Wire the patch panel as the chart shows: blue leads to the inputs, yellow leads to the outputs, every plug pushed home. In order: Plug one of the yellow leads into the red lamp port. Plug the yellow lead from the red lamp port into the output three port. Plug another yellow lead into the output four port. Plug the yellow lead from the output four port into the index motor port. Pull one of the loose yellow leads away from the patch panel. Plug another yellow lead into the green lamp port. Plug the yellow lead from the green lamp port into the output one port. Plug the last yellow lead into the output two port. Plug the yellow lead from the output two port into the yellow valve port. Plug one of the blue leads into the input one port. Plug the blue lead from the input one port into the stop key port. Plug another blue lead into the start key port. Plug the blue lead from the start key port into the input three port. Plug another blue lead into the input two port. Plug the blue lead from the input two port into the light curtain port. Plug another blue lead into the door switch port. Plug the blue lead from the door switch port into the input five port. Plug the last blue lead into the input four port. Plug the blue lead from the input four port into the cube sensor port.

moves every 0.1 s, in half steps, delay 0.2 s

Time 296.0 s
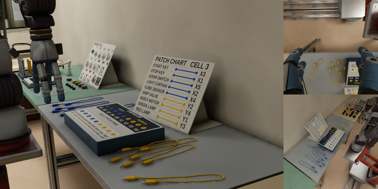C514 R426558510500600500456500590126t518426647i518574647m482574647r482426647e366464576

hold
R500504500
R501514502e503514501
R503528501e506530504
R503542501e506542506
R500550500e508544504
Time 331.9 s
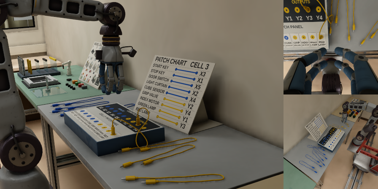C514 R466570560493600496544500410018t518483647i518517646m482517646r482484647e387499521

B500446500
B500454500
B500462500
B500471500
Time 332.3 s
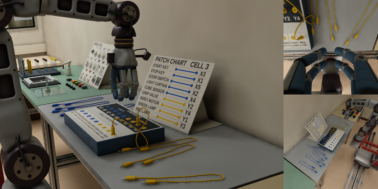C514 R478570537493600496544500410018t518483647i518517646m482517646r482484647e398499498

B500481500
hold
hold
hold
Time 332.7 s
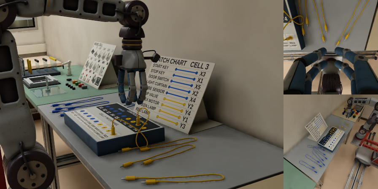C514 R483570526493600496544500410018t518483647i518517646m482517646r482484647e403499487

R499512503496498508500 B500499500
R496524508492498515500
R496538512487496523500
R492546515482494527500
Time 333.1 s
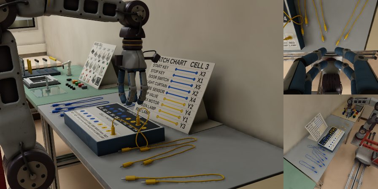C514 R483571526491599495544500410018t518483647i518517646m482517646r482484647e405499487

R493552517480494530500
R491552518481494532500
R493554517481494532500
R493556517481494532500
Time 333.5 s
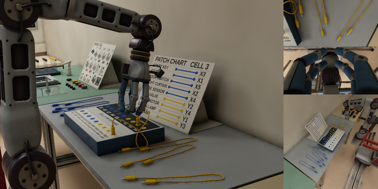C514 R481580528474595483548498412018t518483647i518517646m482517646r482484647e418499494

R493554517483494531500
R493554517483494531500
R493554517481494532500
R493556517481494532500
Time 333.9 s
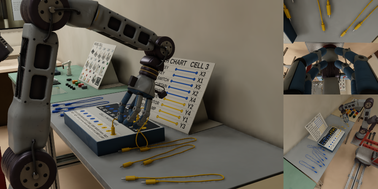C514 R479591531455584469552497415018t518483647i518517646m482517646r482484647e434502504

R493558517481494532500
R494556515482494529500
R497550511487496523500
R498540507492498515500
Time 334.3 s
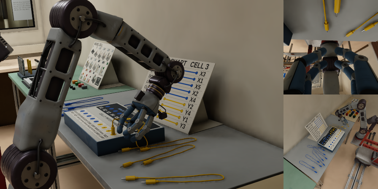C514 R477603535438564455557498418018t518483647i518517646m482517646r482484647e453512519

R499524504
hold
R500500500500500500500
hold
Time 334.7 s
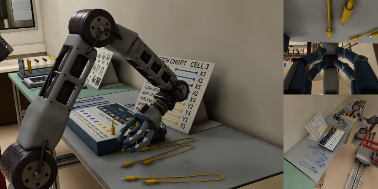C514 R477610536433555451559499419018t518483647i518517646m482517646r482484647e459516524

hold
R499510498
R499524496500502500500
R499536496500504500500
R499540498500506500500
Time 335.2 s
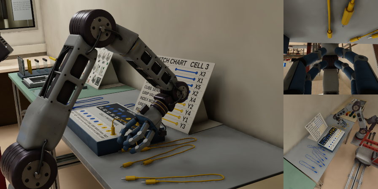C514 R477611536433555451559499419018t518483647i518517646m482517646r482484647e459517524

R498540501
R498536501
R500524500
R500516500
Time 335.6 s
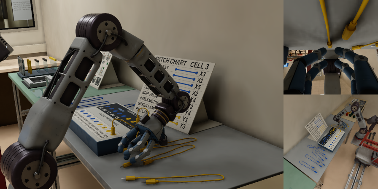C514 R476619536431555453556499417018t518483647i518517646m482517646r482484647e463520525

hold
hold
hold
R500502500
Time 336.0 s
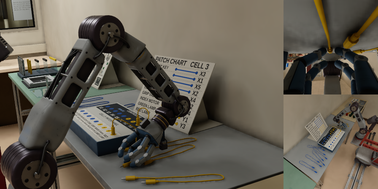C514 R476622536431555453556499417018t518483647i518517646m482517646r482484647e465521527

hold
R500504500
hold
Rt501499500i500500501
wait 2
Rt501503500i500498500m500497500r500504500
Rt500505500i500495500m500495500r500505500
Rr500506500
Rt500505500i500495500m500495500r500506500
Rt500505500i500494500m500495500r500506500
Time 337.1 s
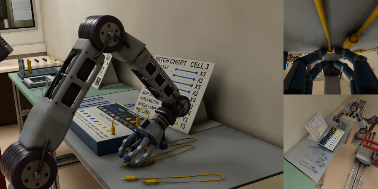C514 R476622535431555453556499417013t518487647i518516647m482513647r482488647e465521527

Rt500505500m500495500r500506500
Rt500500499i500499499m500495500
Rt500502499i500496499m500499500r500502499
Rt500506498i500491497m500495498r500506497
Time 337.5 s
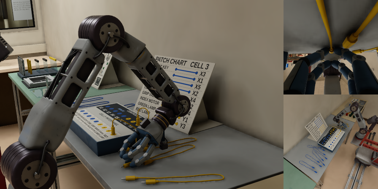C514 R477622536431555453556498417010t518490647i518515648m482508647r482494647e465521527

Rt500510497i500486495m500490495r500511494
Rm500490495
Rr500510495
hold
hold
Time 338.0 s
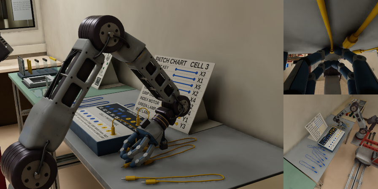C514 R476622535431555452556498417008t518491647i518515647m482507646r482495646e465521527

R498492501502500499500
R498476501503500497500
R497456497509500489500t501506497i500488496m500492496r500508496
R497442497513500481500t501504498i500491497m500496498r500505498
R494426496518500473500r500504498
R492418496520500470500t500504498i500492497
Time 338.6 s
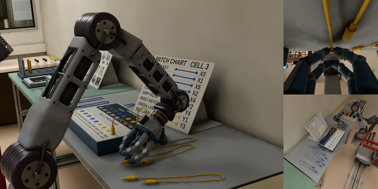C514 R476618535433559454556499417008t518491647i518515647m482507646r482495646e460518524

R492412496521500468500i500492498
R495414497521500468500
R495414504521500468500
R498418513521500468500
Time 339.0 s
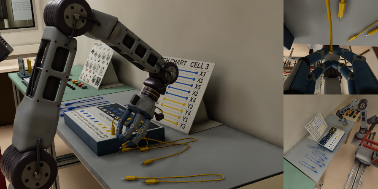C514 R475602535448577464556499417009t519490647i518514647m482507646r482495646e442506511

R505430534521500468500
R509446554523500467500
R514464569523500467500
R516478575523500467500
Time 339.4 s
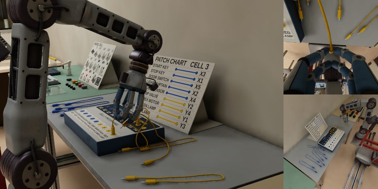C514 R476586538468592477555499417009t519490647i518514647m482507646r482495646e424500499

R518490580521500468500i501493497
R516496581523500467500t500506498i501492497m500495498r500506498
R517502583523500467500t500507497i501491496m500494497r500507497
R519504582523500467500t500508497i501490496m500493497r500508497
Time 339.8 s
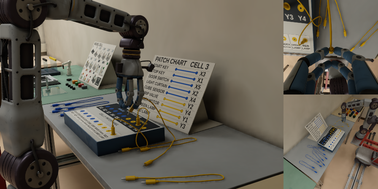C514 R479580554490599492555499417009t519490647i518514647m482507646r482495646e418499496

R519506582523500467500i501489496m500492497r500509496
R519508582523500467500t500509496i501488495m500491496
R519524578523500467500i501487495m500490496r500510495
R517544572523500467500i501487495
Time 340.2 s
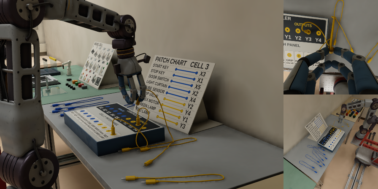C514 R483581571513599507555499416008t519490647i518514647m482507646r482495646e416499496

R512566555525498467500i501487495
R506580538523498467500i501487495
R502576518517498475500i502487495
R499566509510500486500i502487495
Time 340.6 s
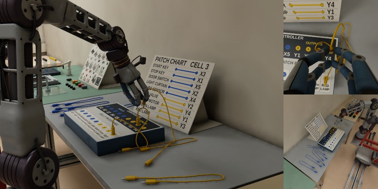C514 R488588586535591522555499416008t519490647i518514647m482507646r482496646e417500498

R498548501506500494500i502487495
R497532499t499508497i502489496m500492497r500508497
R499514498t499505498i502492497m500495498r500505498
Ri502493498m500496498r500504498
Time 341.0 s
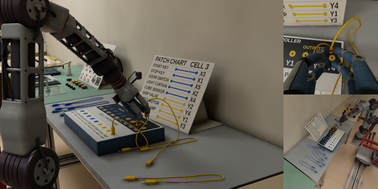C514 R488602589546584530555500416008t519490647i518514647m482507646r482496646e418500501

Rt500505498i502493498r500504498
Ri502493498
Ri502492497
R499500498i502492497
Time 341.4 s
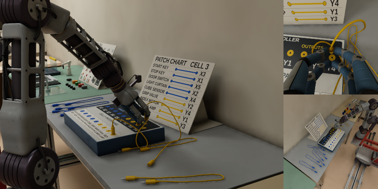C514 R488603589546583530555500416009t518490647i518515647m482508646r482495646e418500502

R494504494501500497500i502492497
R486506490503500495500i502493497
R484508489i502493497
R486508488503500497500i502493497
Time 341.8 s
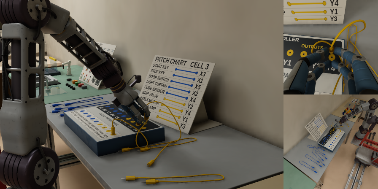C514 R488604589546583531555500416009t518490647i518514647m482508646r482495646e418500502

R491510492i502493497
R497510497i502493498
R500512500i502493498
R500514500i502493498
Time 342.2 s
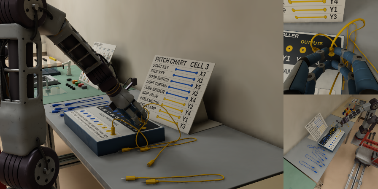C514 R485605587549581532555501416009t518490647i518515647m482508646r482495646e417500499

R500514500i502492497
R500512500i502492497
R500508500i502492497
R500506500
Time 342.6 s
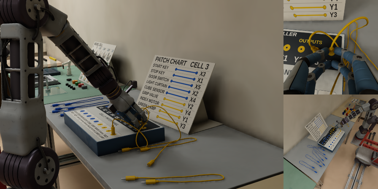C514 R485608587549581532555500416009t518490647i518515647m482508646r482495646e417500501

R500504500t500506498i500491498m500494498r500506498
Ri500490497m500493497r500507497
Rt500507497i500489496m500492497r500508496
Rt500508496i500487495m500491496r500509496
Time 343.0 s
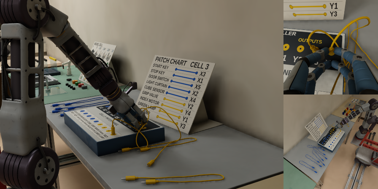C514 R485609587549581532555501416009t518490647i518515647m482508646r482495646e418500501

R502502499498500501500
R504500499495500504500t500505497i500490496m500495497r500504497
R504496499492500509500t500499499i500496498m500502499r500496499
R504492501493500511500t500496500i500500499m500507501r500491501
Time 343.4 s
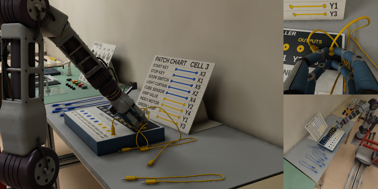C514 R485609586549581532555500416008t518490647i518514647m482507646r482496646e418500502

R504488501493500511500t500496500i500501500r500491501
R506484498491500511500
R504480499491500511500
R501486502496500508500
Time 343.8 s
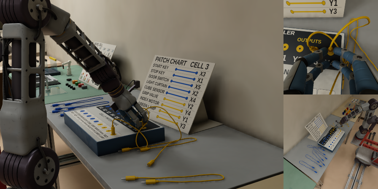C514 R486608586543586528555500416012t518486647i518514646m482512646r482488646e419500502

hold
hold
hold
R502500499t500503500i500497500m500496500r500503500
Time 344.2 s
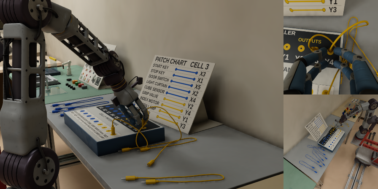C514 R486605586538589525555500416014t518485646i518514647m482514647r482486646e419500502

R504498501t500505500i500495500m500495500r500504500
R504498501i500495500m500495500r500504500
Rt500505500i500495500m500495500r500505500
R502502499t501500500i500495500m500495500r500505500
R500502500i500500499m500495500r500505500
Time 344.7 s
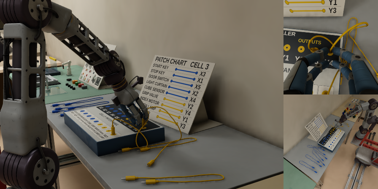C514 R486605586538589525555500416006t518489647i518511647m482510647r482489646e419500502

R498504501t500502499i500497499m500499499r500501500
R498506501t499508497i500492496m500493496r500507496
R497510499t499512495i500484493m500486492r500513493
R497514499t500514494i500480490m500482491r500517491
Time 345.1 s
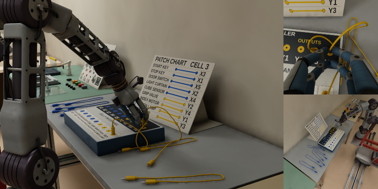C514 R486605586538589525555500416005t519489647i518510647m482506647r482492647e419500503

R497516499r500516492
R497518499i500481491m500484492
R497522499
R500524500
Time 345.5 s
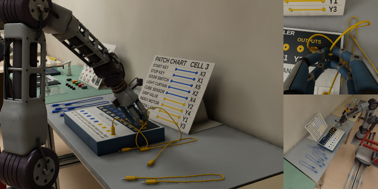C514 R486607586539589525555500416001t519491646i518509646m482505646r482494646e419500503

R500518500
R500516500497500503500
hold
hold
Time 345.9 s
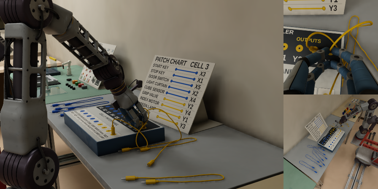C514 R486608586539588526555500416001t519491646i518508646m482505646r482494646e420500504

R499512498t500512495r500515492
R499508498t500507497i500488495m500491495r500509495
R502504499t499498499i500499499m500503499r500498499
R502502499t499493501i500508501m500511501r500490501
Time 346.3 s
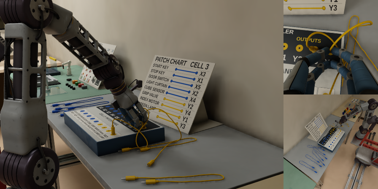C514 R486608586539588525555500416001t519491646i518508646m482505646r482494645e420500504

R500500500t500492501i500509501m500511502
R500496500t500493501i500509501m500509501
R498486501t500497500i500504500
R497474499i500501500r500498500
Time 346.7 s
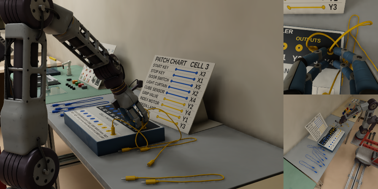C514 R486608586538589525555500416016t518484647i518515646m482514647r482485646e420500504

R497460497493498504500t500501500
R497450497487496511500
R497440490481494519500
R496432482476492523500
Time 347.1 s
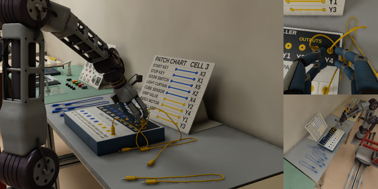C514 R485602586536591522556498417019t518483647i518518647m482517646r482483646e418500502

R501434470473490526500
R505444456471490526500
R511460444471490526500
R513474437469490527500
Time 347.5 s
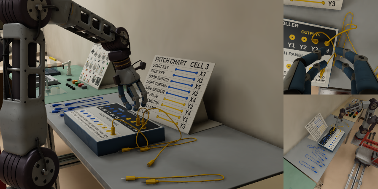C514 R484589581520598508561494421019t518483647i518517647m482517646r482483646e419500501

R516486434469490527500
R518494433471490526500
R518500433471490526500
R518502433468490525500
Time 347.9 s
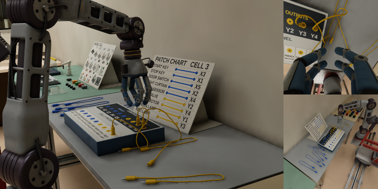C514 R486583567501599489569491428019t518483647i518517647m482517646r482483646e424501504

R520504432468490525500
R521506434470490525500
R519512437471490526500
R518520439471490526500
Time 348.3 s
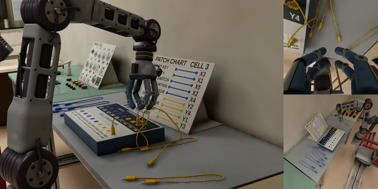C514 R490584553485594468576490435019t518483647i518517647m482517646r482483646e431503509

R517534448471490526500
R514546458470490525500
R512558471470488525500
R510564480471488526500
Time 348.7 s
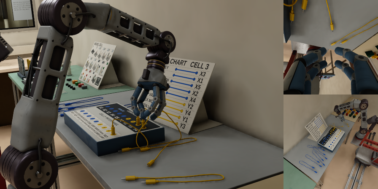C514 R493588541472581449582492443019t518483647i518517647m482517646r482483646e441506514

R510568491471490526500
R507568496472490524500
R504562499480492517500
R501552502490496509500
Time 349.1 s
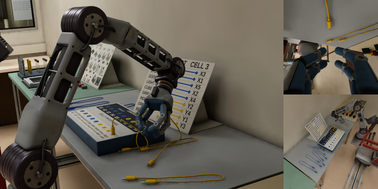C514 R495601537463563431587497450019t518483647i518517647m482517646r482483646e453514525

R501530502497498503500
hold
hold
R500500500
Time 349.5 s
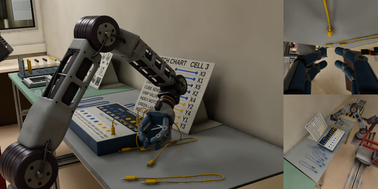C514 R495610537461555426588499453019t518483647i518517647m482517646r482483646e461521532

R500502500
R499512498
R499522496500502500500
R501536496
R501542497500504500500
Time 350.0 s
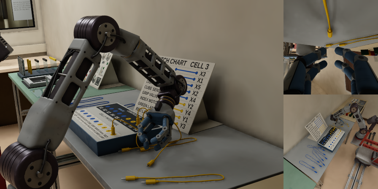C514 R495611537462555426588499453019t518483647i518517647m482517646r482483646e461521532

R500542500
R500534500
R500526500
R500516500
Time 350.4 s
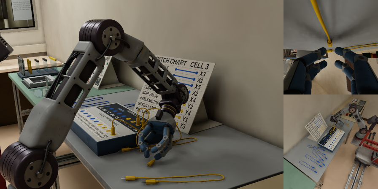C514 R495619536460555427587499451019t518483647i518517647m482517646r482483646e465525535

hold
R500502500
hold
hold
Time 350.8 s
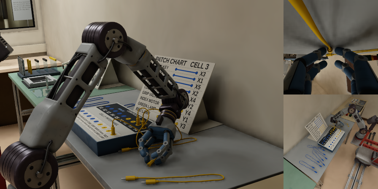C514 R495622536460555427587499451019t518483647i518517647m482517646r482483646e466526535

Rt500504500i500497500m500497500r500503500
Rt500505500i500495500m500496500r500504500
Rt500506500i500495500m500496500r500504500
Rt500506500i500495500m500496500r500504500
Rt500501499i500500499m500496500r500504500
Ri500500499m500496500r500504500
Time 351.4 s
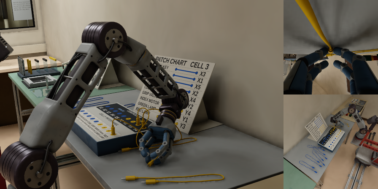C514 R495622536460555427587499451011t518488647i518514647m482513646r482487646e466526535

Rm500495500r500505500
Rm500495500r500505500
Ri500501500m500495500r500505500
Rt500502499i500497499m500498499r500502499
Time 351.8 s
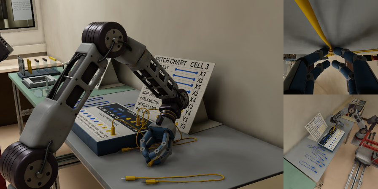C514 R495622536460555427587499451011t518487646i518515646m482508646r482492646e466526535

Rt500504499i500494498m500495497r500505497
Rt500503499i500495498m500497497r500503497
Rt500503499i500495499m500496498r500504498
hold
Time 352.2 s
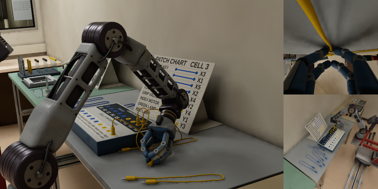C514 R495622536460555427587499451010t518488646i518514646m482506646r482494646e466526535

hold
R500486500502500499500t500504499
R500470500503500497500i500495498
R497450499510500492500
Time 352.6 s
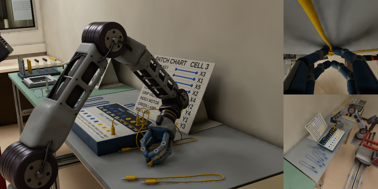C514 R495622536460555427587499451010t518488646i518514646m482506646r482493646e466526535

R497434497519502487500i500494497m500495498r500505498
R496414493528504482500i500494498
R496404493531504479500t500504498
R494398494532504477500t500505498m500494498r500506498
